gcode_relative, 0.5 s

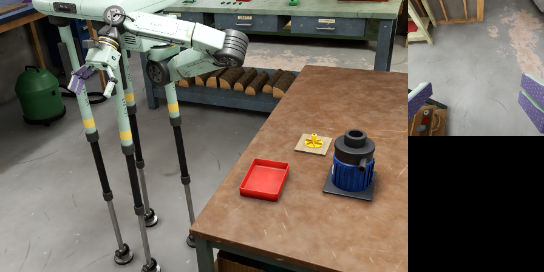R 272 -399 269, 8 -72 -69, -100 -8 -4, 120. Base. Camera 1226 -1117 752, -53 69 -50, 82 57 -8

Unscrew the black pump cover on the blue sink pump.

M100 (base) 131.1 -19.6 -2.4
